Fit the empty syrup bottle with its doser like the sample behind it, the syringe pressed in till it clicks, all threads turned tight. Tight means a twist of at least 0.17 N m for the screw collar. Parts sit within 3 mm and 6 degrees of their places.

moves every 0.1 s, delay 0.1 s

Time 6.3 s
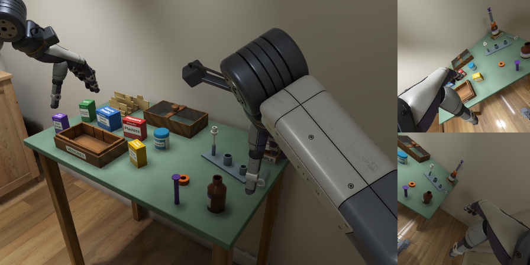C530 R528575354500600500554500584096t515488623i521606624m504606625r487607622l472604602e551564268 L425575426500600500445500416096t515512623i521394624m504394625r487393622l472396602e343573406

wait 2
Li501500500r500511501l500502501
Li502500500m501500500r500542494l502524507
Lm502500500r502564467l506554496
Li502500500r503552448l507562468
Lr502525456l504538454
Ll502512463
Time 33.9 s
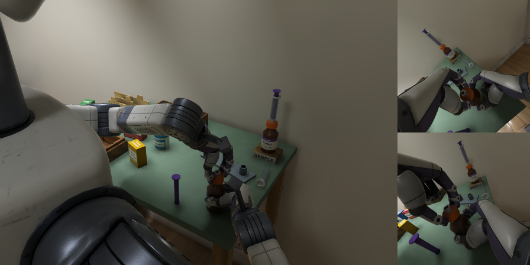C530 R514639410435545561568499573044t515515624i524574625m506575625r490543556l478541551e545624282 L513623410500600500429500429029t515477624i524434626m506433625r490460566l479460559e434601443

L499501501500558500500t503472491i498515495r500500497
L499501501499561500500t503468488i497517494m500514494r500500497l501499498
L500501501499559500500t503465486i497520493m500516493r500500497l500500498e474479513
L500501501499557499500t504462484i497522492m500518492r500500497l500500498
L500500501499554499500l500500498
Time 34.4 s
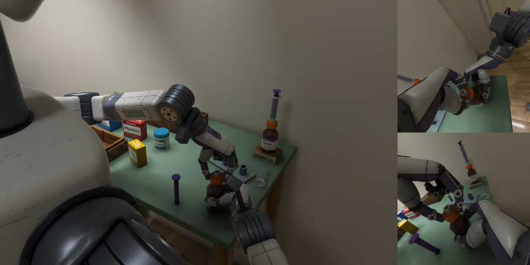C530 R514639410435546561568499573044t515515624i524574625m506575625r490543556l478541551e545624282 L513624410499600501400499509027t516475624i524433625m506433625r490460561l479460555e418594450

L500501501499554500500r500499497l500499498
L500501501499556500500l500499498
L500501501499558500500
L500501501500560500500t503462484r499499499l500499499
L501501501500563500500e551487488
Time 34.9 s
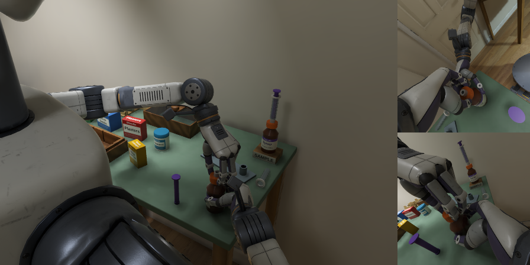C530 R513639410435546561568499573044t515516624i524574625m506575625r490543556l478541551e545624282 L513624410500600500446500584026t516475624i525434625m506433625r491459557l479459552e425591450

L501501500500563501500t502478493i497513496m500510496r500499500
L500500501500563501500t501498500i500501500m500501500r501501500l500501500e553479482
L500500501500552501500t501502500i500498500m500498500e541476485
L500500501500530501500t500504500i501496500m500497500
L500501501501500500500t500507500i500492500m500493500r500500502l500500502
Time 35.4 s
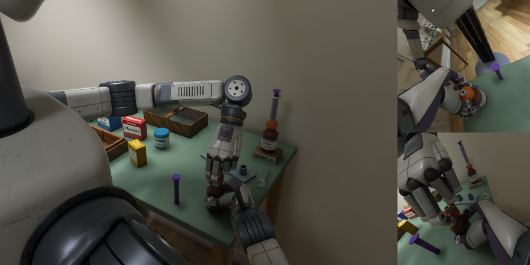C530 R514639410435545561568499573044t515515624i524574625m506575625r490543556l478541551e545624282 L513624410500600500543500590030t516477624i525432626m506431625r491459557l478459551e448583443

L500501501500469500500i499493500m500492500r499501502l500500503
L500500501500448500500t500503500i499496500m500495500r499500505l500501503
L499500501500440500500m500499500l501501505
L500500500500438500500t500499500i499501500m500502500r500500503
L500500499499437500500r500500502l501501504
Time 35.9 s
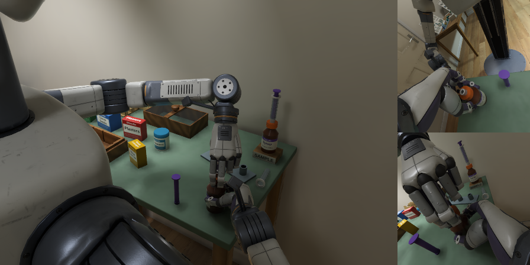C530 R514639410435546561568499573044t515515624i524574625m506575625r490543556l478541551e545624282 L513624411500600501497499600044t516483624i524424626m506424625r490460561l478460555e438585448

L500500499499440499500r500500502l500500502
L500499499500444499500r500500502
L500500499500446499500r500500502l500500501e474502504
L501500499499447499500r500500502e487521495
L501500499499446499500e498542486
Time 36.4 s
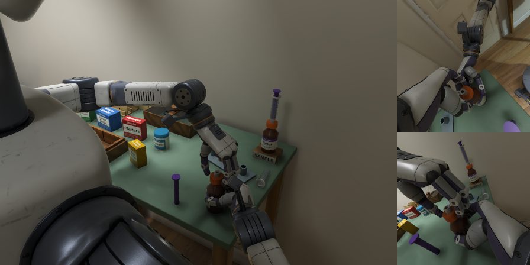C530 R514639410435546561568499573044t515516624i524574625m506575625r490543556l478541551e545624282 L513624411499600501415499553042t516482624i523425626m506425625r490460565l479461559e418586453

L501500500500442500500e512543482
L501500501500439500500t499497500i500505500m500503500
L502500501501438500500t499495500i500506500m500505500
L501500500501440500500i500506500
L500500499501456500500t500496500i500506500m500505500
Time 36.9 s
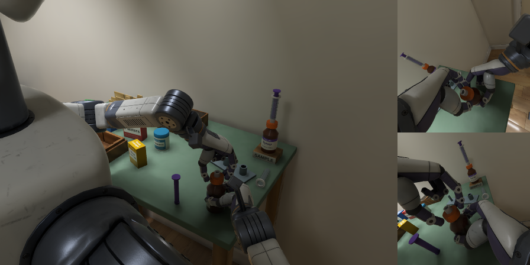C530 R514639410435546561568499573044t515516624i524574625m506575625r490543556l478541551e545624282 L513624411500600499408500460036t515480624i523429626m506428625r490460566l479461560e424601446

Lt501501500i500506500m500505500
L500501500500495501500i500501499m500505500
Lt501496500i500505499m500501500
L500501500500500501500t502479495i498512496m500508496r500499498l500500498
L500501500500509501500t503465488i497519494m500515493r500500497
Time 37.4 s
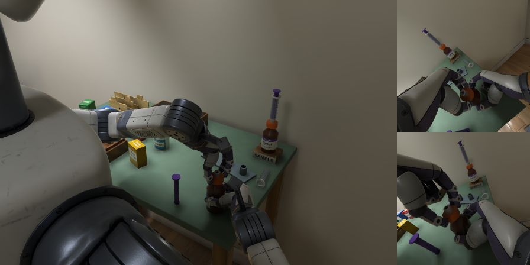C530 R514639410435546561568499574044t515515624i524573625m506575625r490543556l478541551e545624282 L513624411501600500430500428032t515479624i524432626m506433626r490460566l479461560e434605441

L500501500500530501500t503470490i497517494m500514494l501500497
L500501501500549500500t503472491i498517495r500500497
L499501501500559500500t503468489i498519494m499515494r500500497l501499497e458482520
L499501501500562500500t503464486i497521493m499516493r500500497
L500501500499561500500t504461484i496523492m499518492r500500497l500500498e478477514
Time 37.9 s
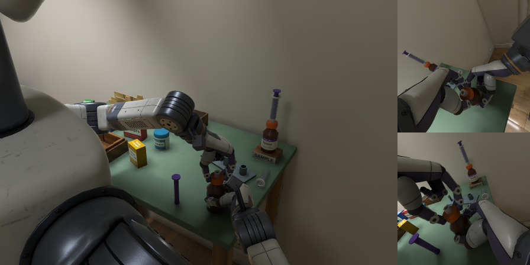C530 R514639410435546561568499573044t515515624i524574625m506575625r490543556l478541551e545624282 L513624410499600501403500475027t516476624i525434626m506434625r490460562l479461556e422600447

L500501501499559500500r500500497l500500498e491467514
L500501502499557500500l500500498e504470510
L500501502499555500500i496523491r500499498l500499498
L500501501499556500500
L500501501499560500500
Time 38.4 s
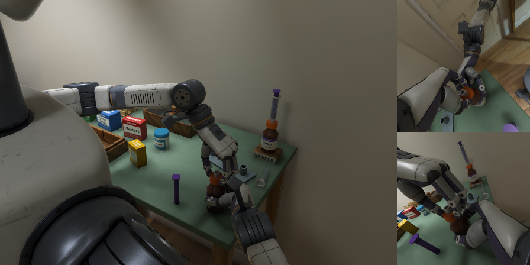C530 R513639410435546561568499573044t515516624i524574625m506575625r490543556l478541551e545624282 L513624410499600501425499566026t516475624i524433626m505434625r490460558l479460553e420589452

L501501501499562500500t503462483r499499499l500499499
L501501501500563500500t502469488i498519493m500515494r500499499
L501501501500562500500t500488497i499508498m500506498e553489481
L500501501500560501500t500501500i500499500m500499500r500501501l500501501e548476483
L500500501500542501500t500503500i499497500m500497500r500501501
